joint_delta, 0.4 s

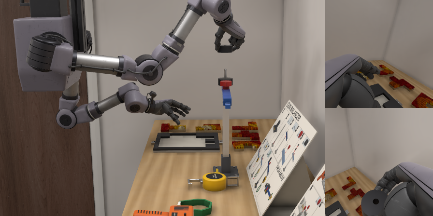R joints 72 -17 74 30 -109 17, 633 21 454, -25 46 -85, 88 47 -1, 45, tips 16 16 124, 23 76 125, 5 76 125, -12 43 56, -28 41 51. L joints -17 8 135 149 57 -86, 464 260 135, 81 -13 -58, -31 -93 -22, 96, tips 15 12 123, 26 -105 124, 5 -106 125, -16 -106 122, -40 -102 103. Torso joints 448. Base. Camera 534 -1784 650, -7 97 -23, 100 7 -3

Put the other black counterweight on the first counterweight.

R455497520486514477485t505542485i498476494m500478492r500500500l500500500 L501500499500500500500 B500500500
